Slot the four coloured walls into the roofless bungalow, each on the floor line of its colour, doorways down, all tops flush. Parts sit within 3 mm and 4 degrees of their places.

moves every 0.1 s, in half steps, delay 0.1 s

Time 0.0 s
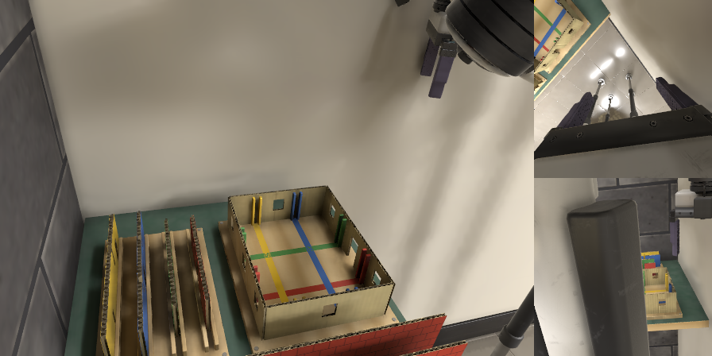C533 R580562430500600499519501598110e557514344

hold
B502503500
B507510500
B513519500
B519527500
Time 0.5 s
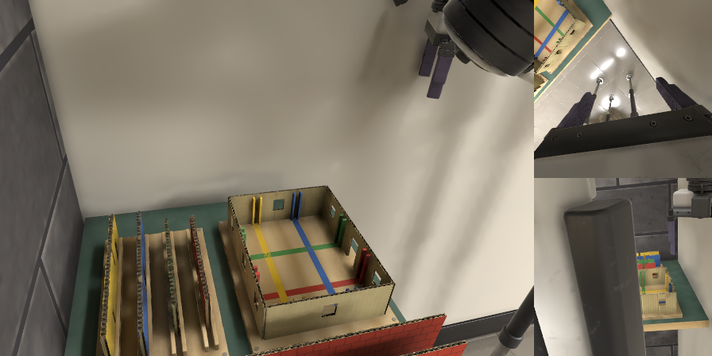C533 R577562427500600499519501598110e554514341

B523532500
B525534500
B524533500
B520529500
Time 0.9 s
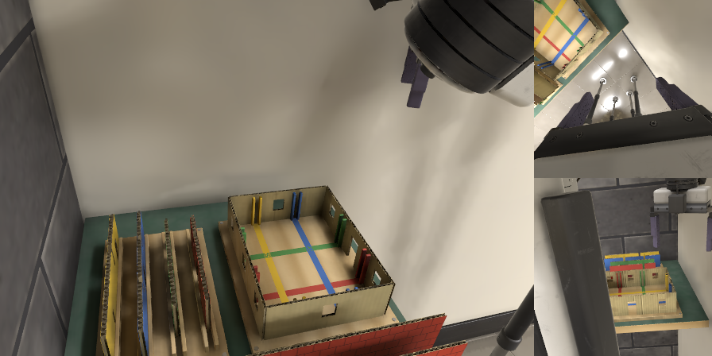C533 R563563415500600499519500598110e541514328

B515522500
B509514500
hold
hold
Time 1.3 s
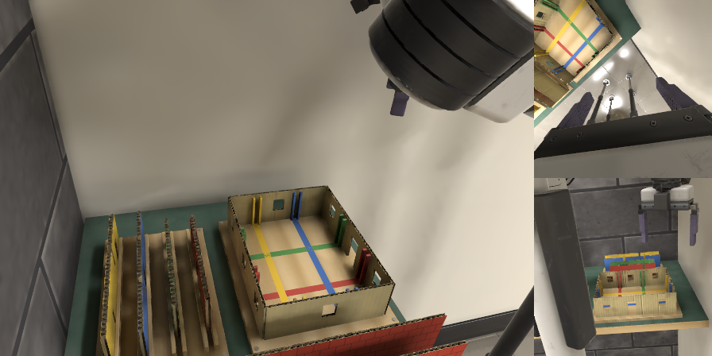C533 R558563408500600500519500598110e535514322

hold
hold
hold
hold
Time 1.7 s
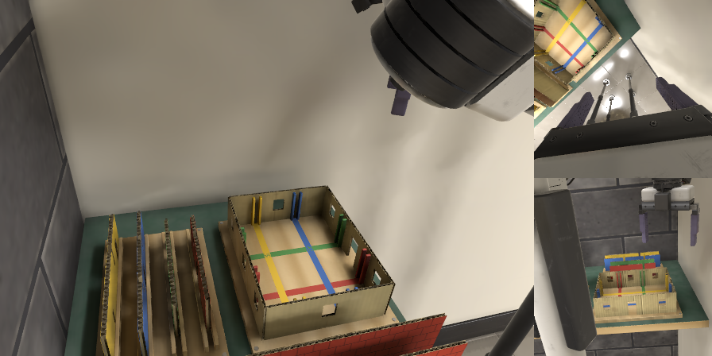C533 R558563409500600499519500598110e535514323

hold
R489500495500494500460
R473500485500484500460
R449500473500470500460
R429500463500458500460
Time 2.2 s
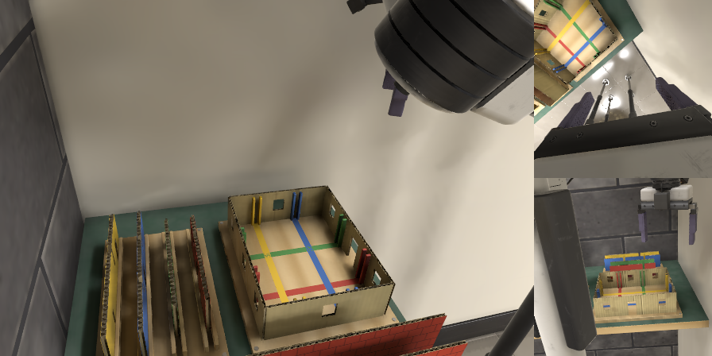C533 R554563407500600499510501599094e537515318

R409498452500446500460
R396498445500438500460
R390500444500436502466e535492453
R389502443500436502500
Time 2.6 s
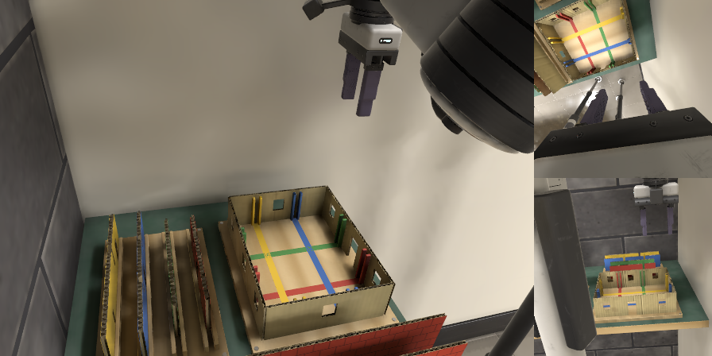C533 R534562396501600500469501595043e544515306

R390510444500434502500
R389522443500434502500
R389538443500436502500e505510487
R389550443501436502500e500516492
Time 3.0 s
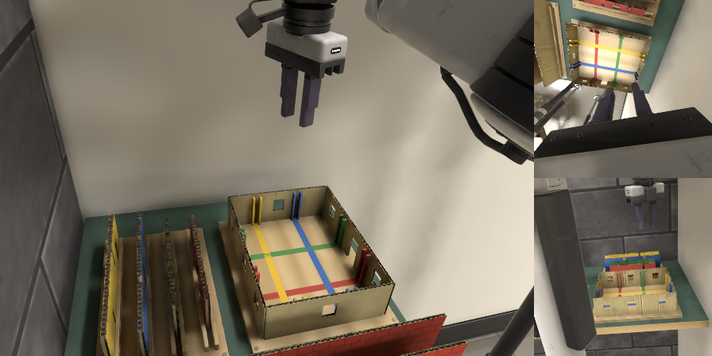C533 R513565385501600499431501573031e547516303

R389566443501434502500e493526496
R389580443500434502500e483536504
R389590443500436502500e477542511
R388596445500436502500e470550519
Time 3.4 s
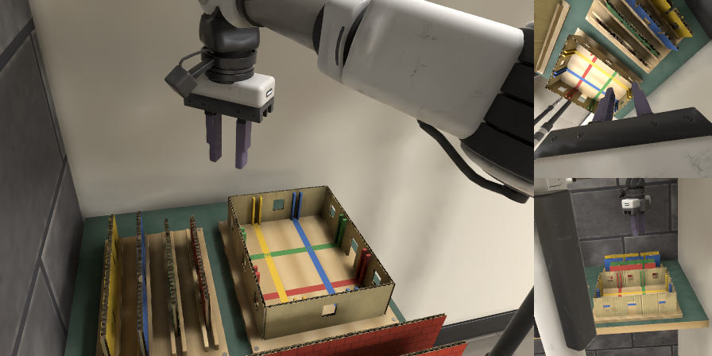C533 R489579372501600500405501531031e545522302

R394590446500440502500e469550525
R405578453501446502500e470546528
R428562465501458502500
R450548477500470502500
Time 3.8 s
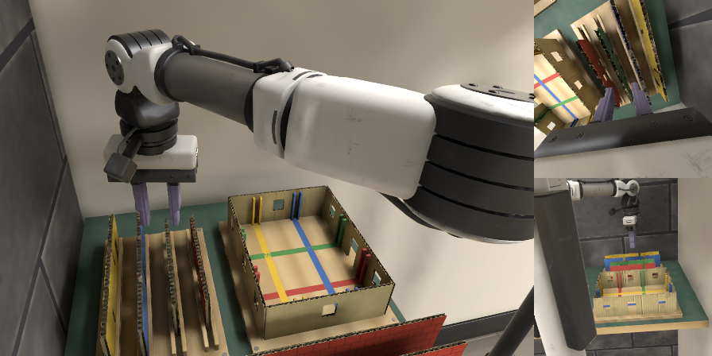C533 R464600358501600500402501483031e537535308

R473532491500484502500
R490520498
R498510501
R500506502
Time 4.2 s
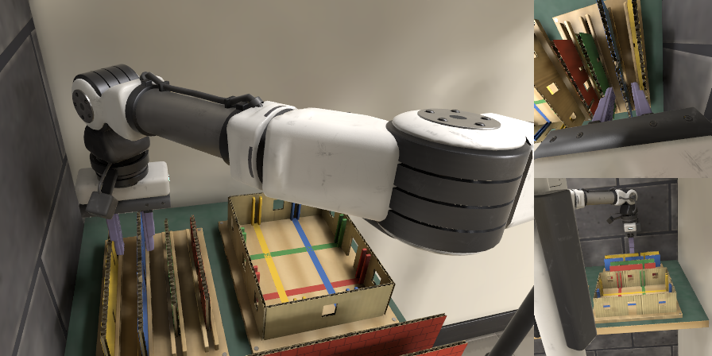C533 R460606356501600500404501472031e536538310

hold
hold
hold
hold
R502514499
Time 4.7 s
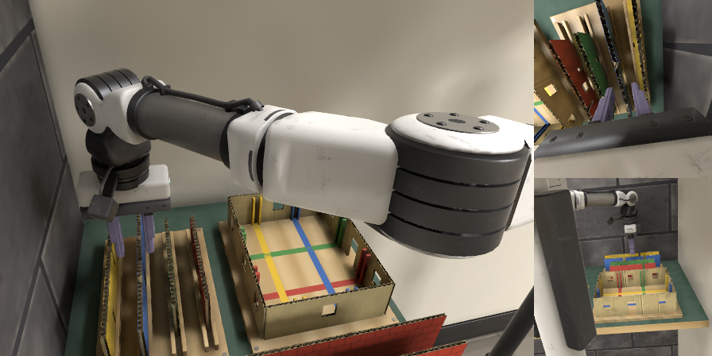C533 R460607356500600500404500473031e536538310

R505528495
R505542495e501514496
R502550499
R500544500
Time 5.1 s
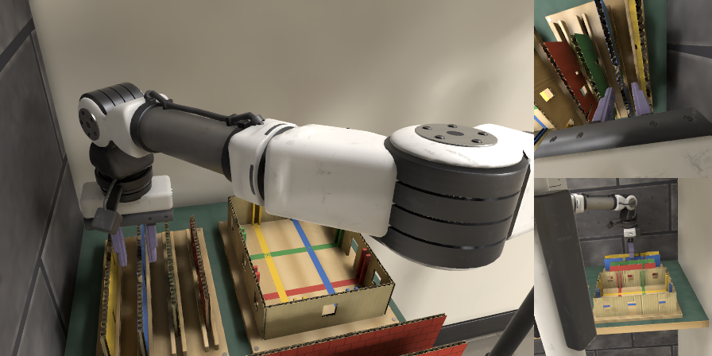C533 R460612355500600500404500473031e536540309

R500532500
R500516500
hold
hold
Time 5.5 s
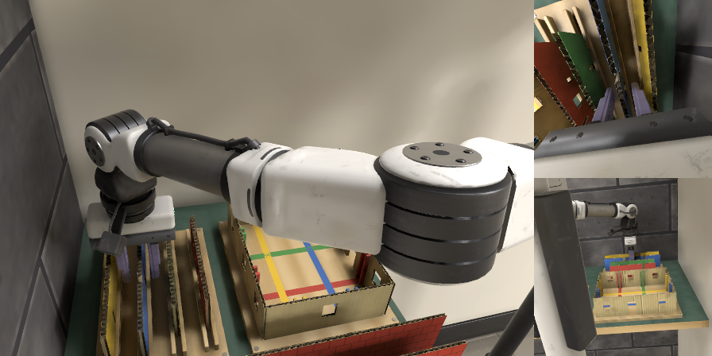C533 R460620355500600500404500473031e536544309

R500500500498498500470
hold
R500500500500500500500
hold
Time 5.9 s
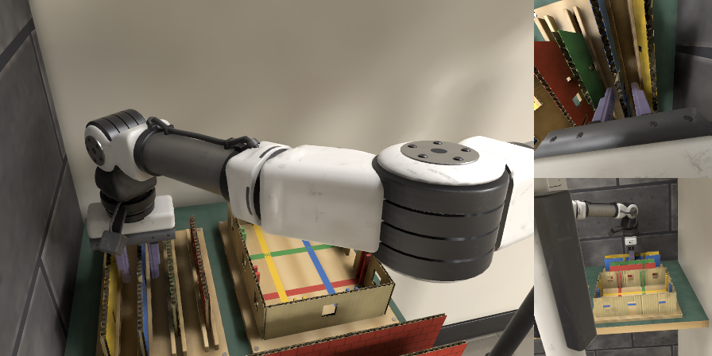C533 R461620355501600499404500472024e536544310

hold
hold
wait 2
R500484500
R500464500
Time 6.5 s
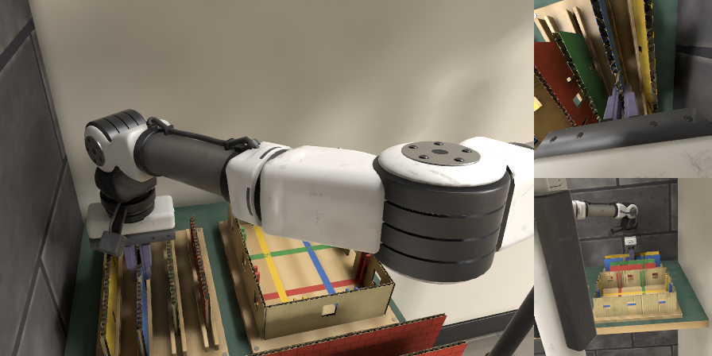C533 R461620355501600499404500472007e536544309

R500434500e505462497
R500410500e507450498
R502410500500504500500e506452500
R508428502500508500500
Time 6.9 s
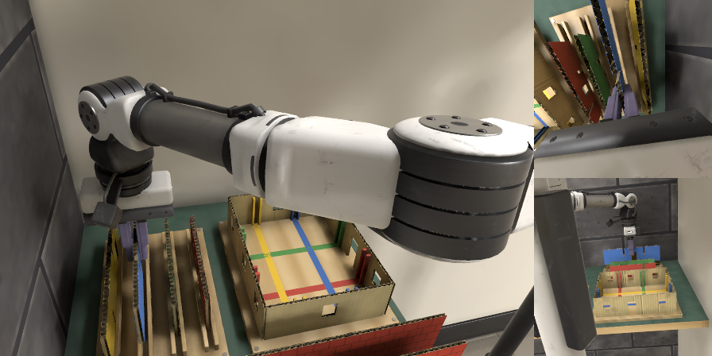C533 R460604355500600499404500472006e537534309

R517456506500522500500
R531480510500538500500
R544494513500556500500
R554500514499570498500e521494472
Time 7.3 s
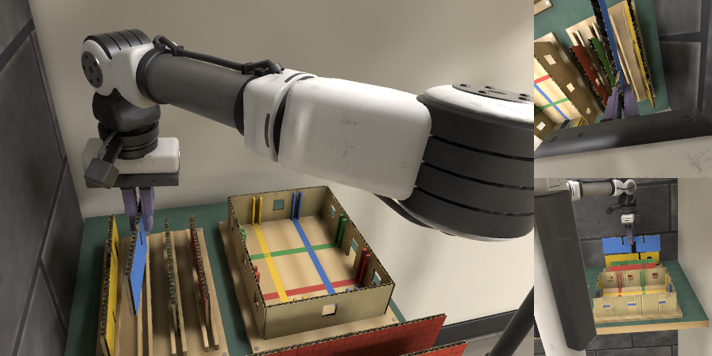C533 R465595357499600500400499494006e540532305

R560502517499576498500e521492474
R564500518500578498500e521500472
R564500518500580498500e521504472
R562500518500580498500e518502478
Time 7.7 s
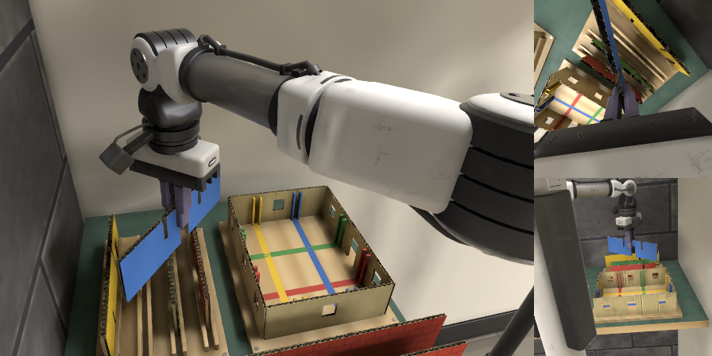C533 R477595360500600500410500543006e544531300

R562500518500580498500e518506478
R564502518500580498500e517504480
R564502518500580498500
R562500518499580498500
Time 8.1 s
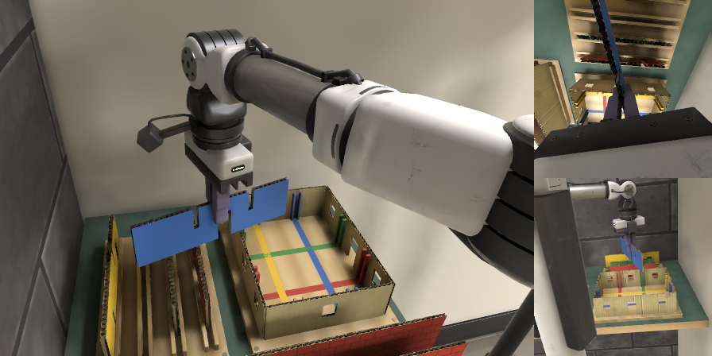C533 R491595364501600500451500587006e548532295

R562500518498580500500e512506486
R562500518500580500500e511504488
R562500516500580498500e511504488
R564502516499580498500e509506490
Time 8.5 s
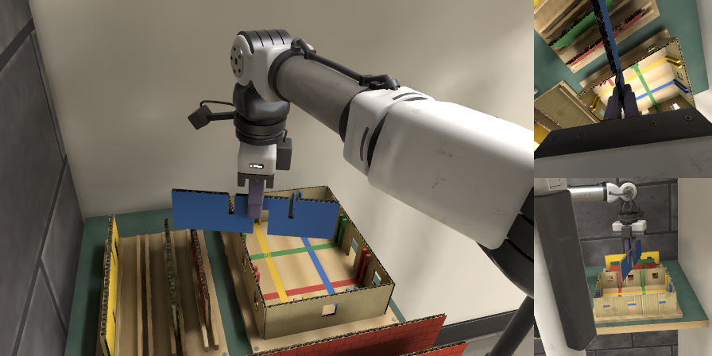C533 R506595369501600499518501598006e551533291

R564502518499580498500e506506491
R562500518499580498500e503506495
R560502517500578498500e503508497
R560504517500576498500e500512500
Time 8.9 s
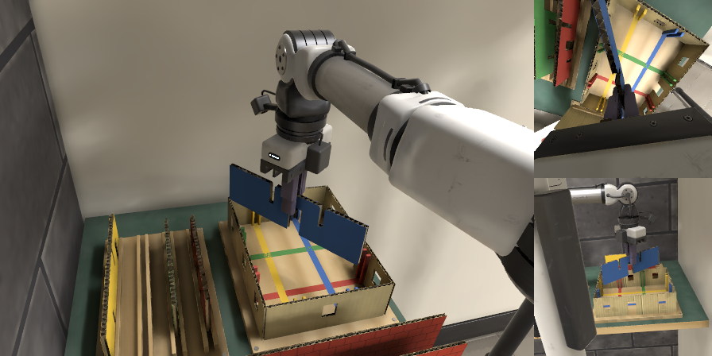C533 R518595372501600498566501575006e552534290

R550506515498566500500e499510498
R538508512498552500500e495506503
R525508506500532498500e500504500
R514506503500516498500e500504498
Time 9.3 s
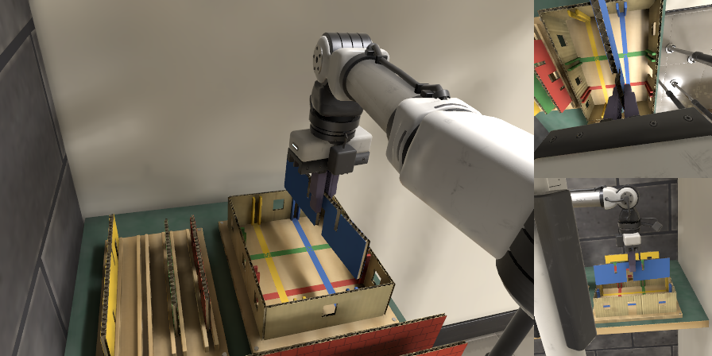C533 R529597375501600497594500535006e552536290

R506504501500506500500
R500504500
hold
hold
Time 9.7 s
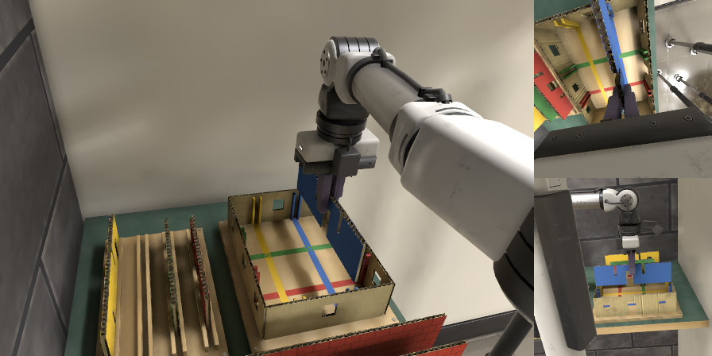C533 R531598376501600497596500528006e552537290

hold
R500504502
R500508502
R500510500
R500508500
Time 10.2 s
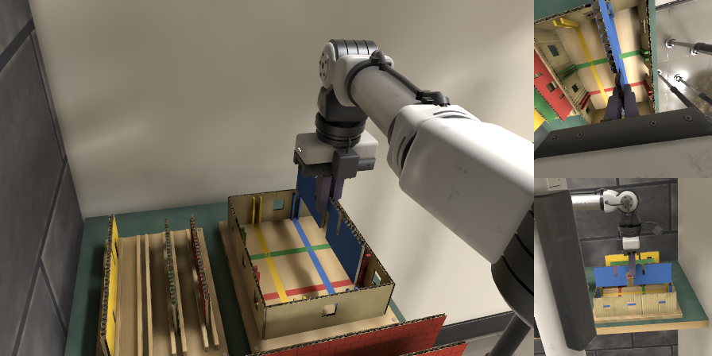C533 R530599376501600497596500528006e552537290

R500508502
R499508504
R500512502
R500514498502500500500
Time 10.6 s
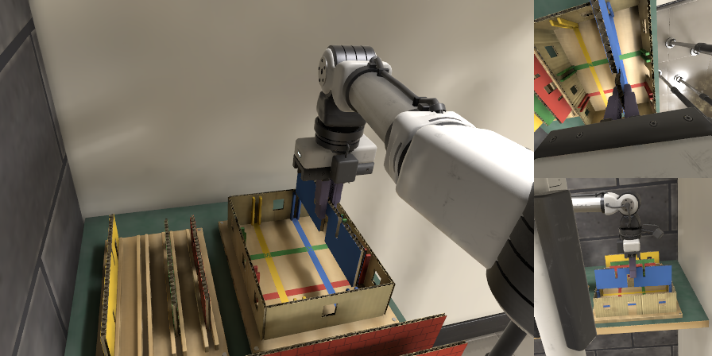C533 R530601376501600497596500528006e551539291

R500520498
R499526498504500501500
R500532498
R500536498
